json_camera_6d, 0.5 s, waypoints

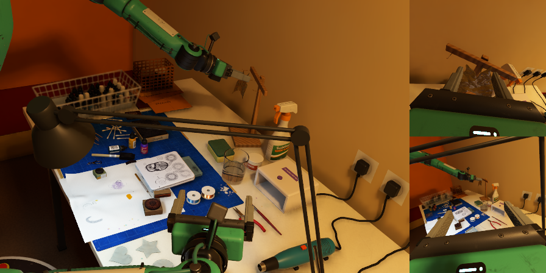R 18 116 748, 13 -47 87, 99 7 -10, 110. L 130 -208 1439, 88 26 39, 29 34 -89, 62. Camera 845, 11 -83 -54
{"right": {"position": [0.018, 0.116, 0.748], "rotation": [0.016, -0.880, -0.475, 0.992, 0.074, -0.104], "gripper": 0.110}, "left": {"position": [0.130, -0.208, 1.439], "rotation": [0.366, -0.902, -0.227, 0.294, 0.344, -0.892], "gripper": 0.062}}

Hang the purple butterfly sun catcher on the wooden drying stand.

{"right": {"position": [0.018, 0.116, 0.748], "rotation": [0.015, -0.879, -0.476, 0.992, 0.074, -0.105], "gripper": 0.110}, "left": {"position": [0.134, -0.207, 1.441], "rotation": [0.366, -0.902, -0.228, 0.295, 0.344, -0.891], "gripper": 0.059}}
